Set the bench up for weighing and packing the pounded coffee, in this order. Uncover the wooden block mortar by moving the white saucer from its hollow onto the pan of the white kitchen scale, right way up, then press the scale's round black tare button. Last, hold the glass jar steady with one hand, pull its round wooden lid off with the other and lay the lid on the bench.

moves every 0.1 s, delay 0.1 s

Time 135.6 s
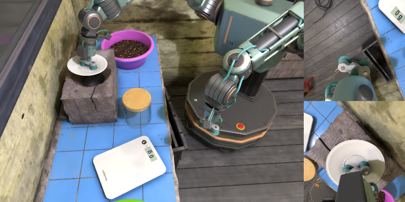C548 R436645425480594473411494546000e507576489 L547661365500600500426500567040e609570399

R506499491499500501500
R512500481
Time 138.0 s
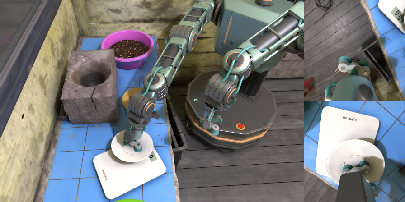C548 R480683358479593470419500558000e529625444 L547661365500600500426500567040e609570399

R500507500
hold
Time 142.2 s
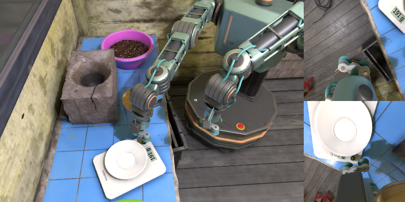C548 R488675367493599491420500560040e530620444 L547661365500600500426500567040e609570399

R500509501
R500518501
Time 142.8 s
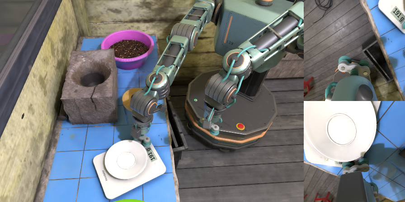C548 R488684367493599492421500561040e530623444 L547661365500600500426500567040e609570399

R499513500
R500513500
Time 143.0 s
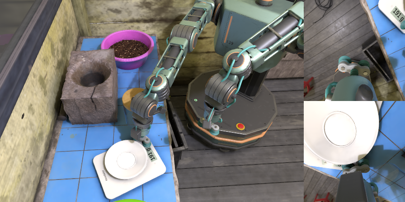C548 R488686367493599491421500561040e530624444 L547661365500600500426500567040e609570399

R500510500
hold
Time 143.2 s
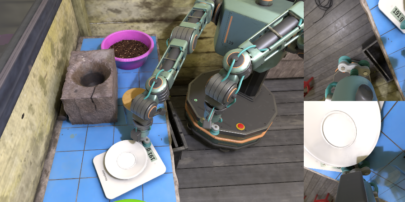C548 R488688367493599491421500561040e530626444 L547661365500600500426500567040e609570399

hold
R501496501500502499500 L497501503501499503500
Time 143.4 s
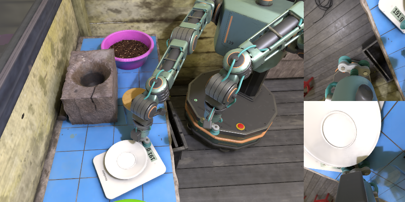C548 R488688367493599491421500561040e530626444 L547661365500600500426500567040e609570399

R501484501500504499500e502492499 L495502508502497507500
R500470500500506499500e503490500 L492501513503495511500
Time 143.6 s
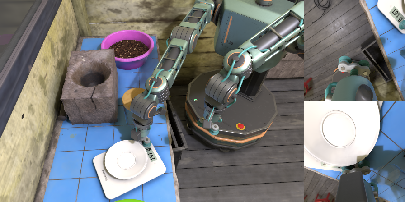C548 R488686367494599492422500562040e530626444 L546661366497600501425497566040e610570399

R500464500501507499500 L490501516504494513500
R500462501501507499500 L489501519504493515500
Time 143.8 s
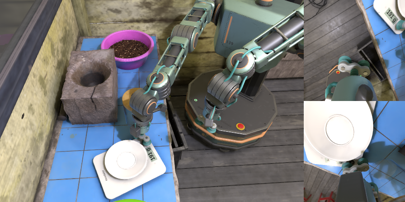C548 R488679367494599492425501566040e530624444 L544662369489599503423489563040e613570397

R501466502501506499500 L488502520505492517500
R501461503500507499500 L488502521505492518500
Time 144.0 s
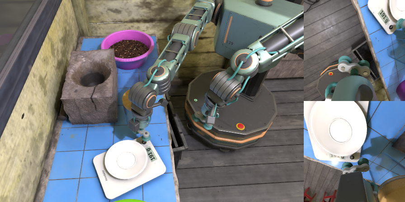C548 R488672367494600493428501570040e531622444 L542662373478597505422479559040e617569394

R503455505500508499500 L488502521505492517500
R504450508501510499500e503469505 L488502521505492517500
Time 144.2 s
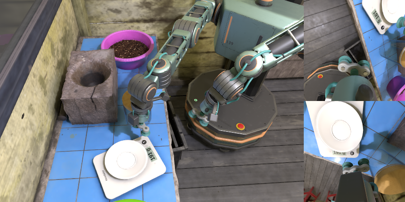C548 R489661368494600493433501574040e531616444 L539662379462592507422464551040e623569389

R504447510501511499500e503472505 L487502521505492518500
R503447513501511498500e502475506 L488503520505493518500
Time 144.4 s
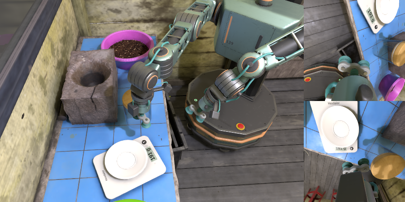C548 R490653370494600494438501578040e532612445 L537663382453588508424456547040e624570387

R501448515501511498500e500475508 L488503521505493517500
R496456518502512498500e497476511 L488502520505492517500
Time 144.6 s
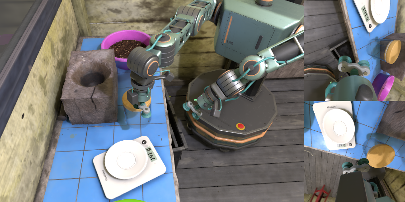C548 R490639373496600495446501584040e532604447 L533663387440579508429442539040e627573383

R492466519502512498500 L487502520504492517500
R489479517501509498500 L487504519504492517500
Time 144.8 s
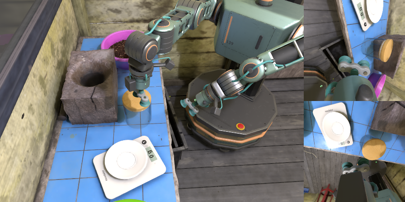C548 R489633376496600497452501588040e532601448 L532664390432573507433435535040e627574382

R490488516501507499500 L486504518505492518500
R492495521501506499500 L486504516505492518500
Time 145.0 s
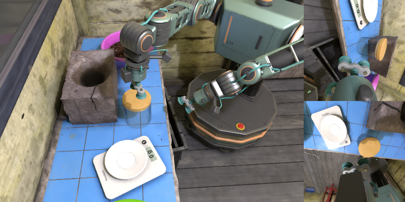C548 R487629380497600497457501590040e531598450 L529664395424564505439426529040e626576380

R494497527500506499500 L486505514505493518500
R494504533500508499500 L485506513504493517500
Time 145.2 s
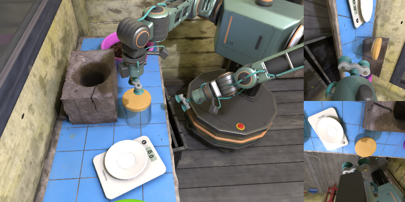C548 R485628384498600498462501592040e531592453 L526665398416554502448418522040e624581377

R494512534501509499500 L484507511504492517500
R496523526502509499500 L483508509505492518500
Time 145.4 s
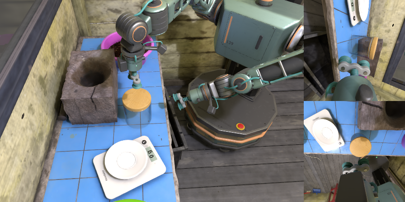C548 R484629391498600498467502595040e531583459 L522666400410543499457411517040e621587375

R498531517502509499500 L483509507505492518500
R499532508501508499500 L483510504505493518500
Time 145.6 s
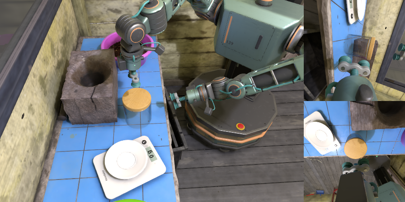C548 R483635397499600499474501596040e529578463 L519668402405531495468406511040e617594373

R499526503500506499500 L482509503504493517500
R500518500 L483510501504493516500
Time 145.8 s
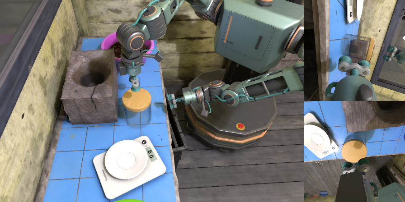C548 R483641398500600500479500598040e527578465 L515670403402520491479402506040e613603371

R500510499500502500500 L486508500503494514500
L489506500502495511500
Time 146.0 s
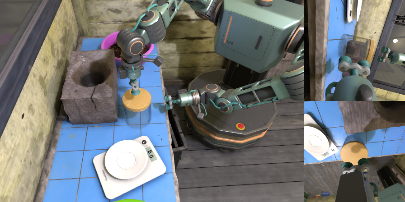C548 R483645398500600500481500598040e526579465 L512672403402510486489401503040e608613371

L492505500501497508500
L495503500501498506500
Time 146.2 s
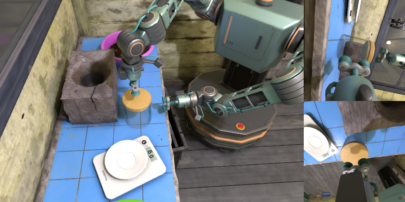C548 R483645398500600500482500598040e526580465 L509674403402503482497400501040e603621374

L497501500
hold
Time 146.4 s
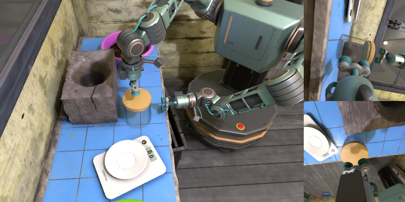C548 R483645398500600500482500598040e526580465 L509674403402500481500400500040e601623375

hold
L500500500
hold
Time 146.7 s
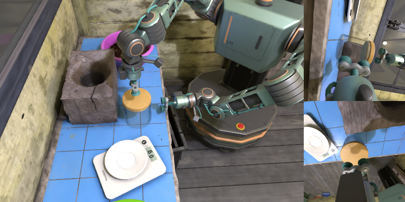C548 R483645398500600500482500598040e526580465 L509674403402500481500400500040e601623375

R501502501500500500460 L499500499500500500460
R505509501 L490499497
R509517502 L481499495
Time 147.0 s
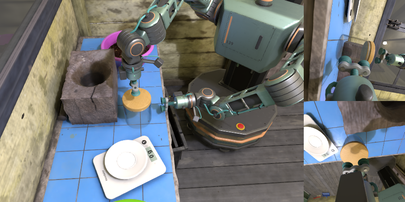C548 R483646398500600500482500598040e525580465 L508674402402500481500400500040e601623375

R510521502 L479499495
R510520502 L481499496
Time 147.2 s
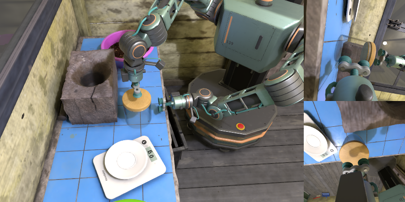C548 R485649398500600500481500598000e525580465 L505674401402500481500400500000e601624375

R506515501 L485499497
R502510501 L487500498
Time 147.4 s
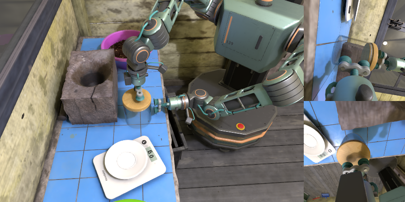C548 R487653398500600500482500598000e524580466 L500674400402500481500400500000e600624376

R500506500 L493500498
R500503500
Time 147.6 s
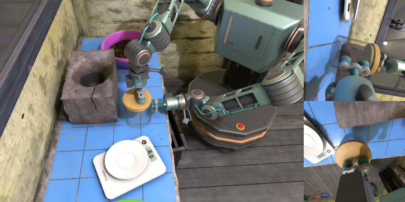C548 R487656399500600500482500598000e524580466 L498673400402500481500400500000e599625376

R500503500
hold
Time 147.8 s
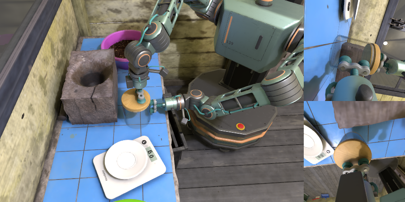C548 R487656399500600500482500598000e523581466 L497673400402500482500400500000e599625376

R500501500
R500502500
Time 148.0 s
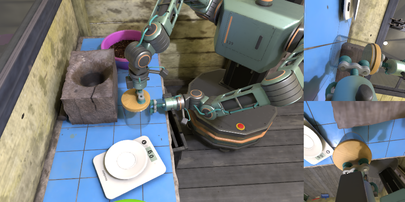C548 R487657399500600500482500598000e523581466 L497673400402500482500400500000e599625376

R499499500 L500501500
R499495500 L500502500
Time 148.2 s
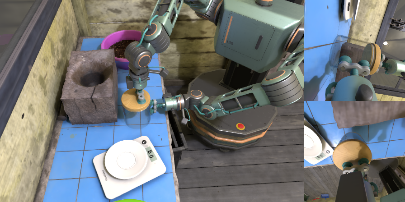C548 R488657399500600500482500598000e523581466 L497673400402500482500400500000e599625376

R499490500 L500503501
R500487500 L500505500
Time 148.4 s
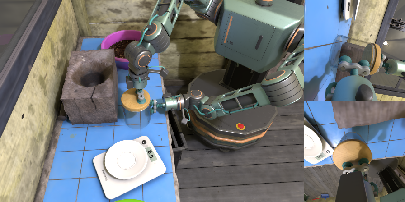C548 R487656399500600500482500598000e523581466 L497673400402500482500400500000e599625376

R500492500
R499498500
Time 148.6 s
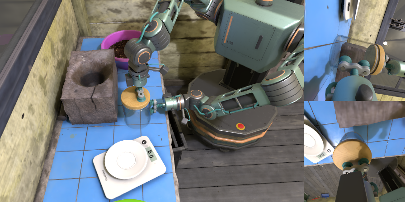C548 R488653399500600499482501598000e524579466 L497673400402500481500400500000e599625376

hold
hold
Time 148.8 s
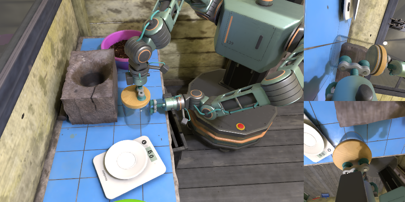C548 R488653399500600500482500598000e524579466 L497673400402500481500400500000e599625376

hold
hold
hold
R499501499
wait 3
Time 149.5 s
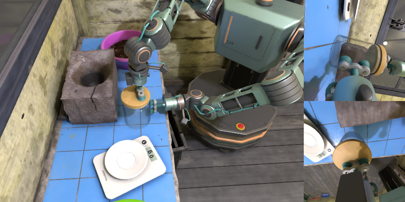C548 R487653399500600500482500598000e524579466 L497673400402500481500400500000e599625376

R499492500 L500503500
R499483501 L500501500
R499484505 L500500500
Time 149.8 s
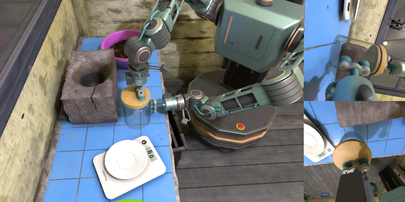C548 R487652399500600500482500598000e525579466 L497673400402500481500400500000e599625376

R500491512 L500500500500500500530
R500496523
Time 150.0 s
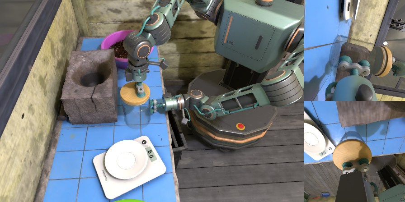C548 R487648399500600500482500598000e526577467 L497673400402500481500400500000e599625376

R500498533
R499501544
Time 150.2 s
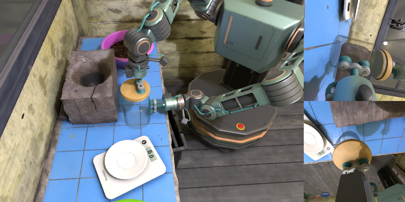C548 R487647406500600499482501598000e524571475 L497673400402500481500400500040e599625376

R500504551
R501511551
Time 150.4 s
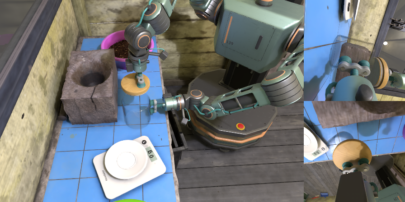C548 R487647413500600499482501598000e522569479 L497673400402500481500400500040e599625376

R501520546
R500530536
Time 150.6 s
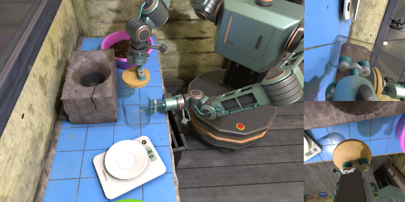C548 R488650426500600499482501598000e518564492 L497673400402500481500400500040e599625376

R499537526
R499543515e480515502
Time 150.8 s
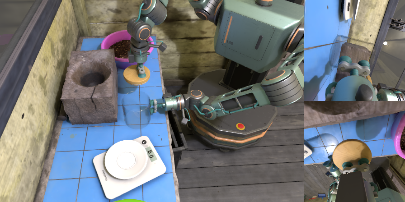C548 R488655432500600499482501598000e517565494 L497673400402500481500400500040e599625376

R500544507e481519495
R500542503e484520491
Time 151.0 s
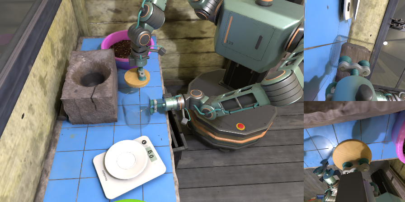C548 R487664435500600500481500598000e513567495 L497673400402500481500400500040e599625376

R500537501e487519489
R500528500
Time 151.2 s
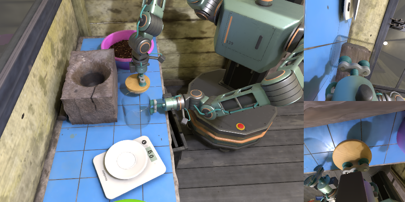C548 R487675436500600500481500598000e508574492 L497674400402500481500400500040e599625376

R500520500
R500515500
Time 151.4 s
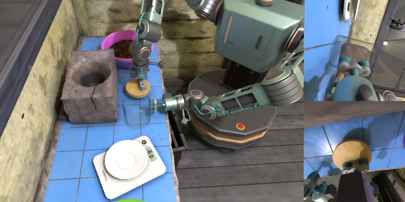C548 R487680436500600500481500598000e507575491 L497673400402500481500400500040e599625376

R500512500
R500507500
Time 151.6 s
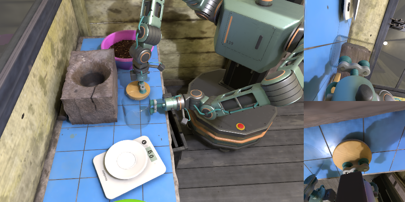C548 R487683436500600500481500598000e506577490 L497673400402500481500400500040e599625376

hold
L499501500
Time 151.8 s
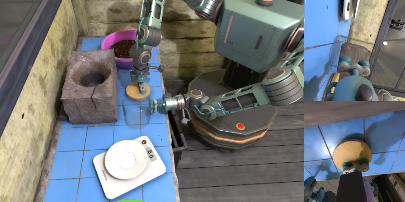C548 R487684436500600500481500598000e506577489 L497673400402500481500400500040e599625376

hold
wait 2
R500504500500500500530
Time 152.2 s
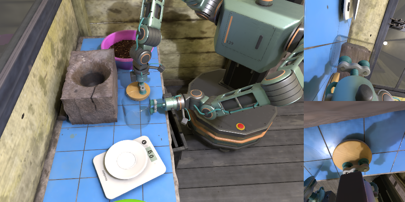C548 R487684436500600500481500598000e506577489 L497673400402500481500400500040e599625376

hold
hold
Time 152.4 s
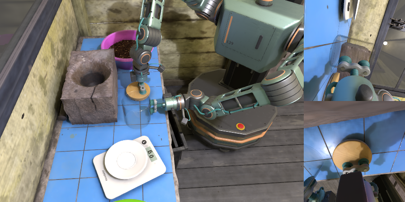C548 R487684436500600500482500598000e506578489 L497673400402500481500400500040e599625376

hold
hold
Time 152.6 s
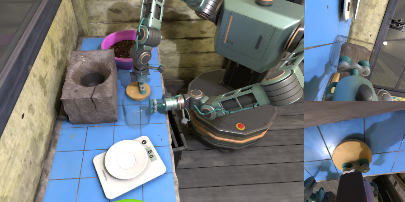C548 R487685436500600500482500598040e506578489 L497674400402500481500400500040e599625376

hold
R500495500 L505500501
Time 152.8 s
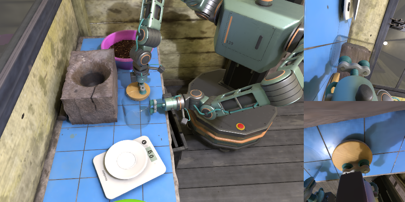C548 R487685436500600500482500598040e505578489 L497673400402500481500400500040e599625376

R500485500 L514500503
R501473500 L524498505
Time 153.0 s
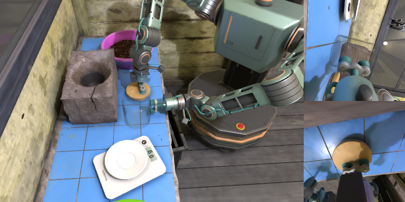C548 R487683436500600500482500598040e506577489 L498674400402500481500400500040e599625376

R501464501 L531497506
R500458501 L535496507
